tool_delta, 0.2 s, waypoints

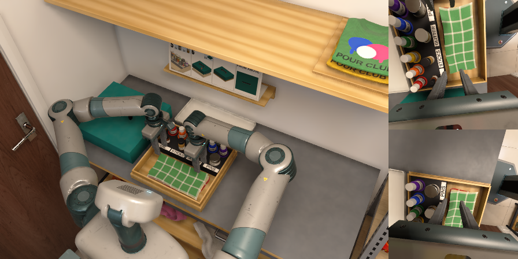R -65 1302 901, 0 100 0, -51 0 -86, 40. L -228 1301 995, 0 100 -1, -51 -1 -86, 40. Base. Camera 1404, -5 77 64, 100 7 0

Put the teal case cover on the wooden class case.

R500501495500500500500 L500499495500500500500 B500500500
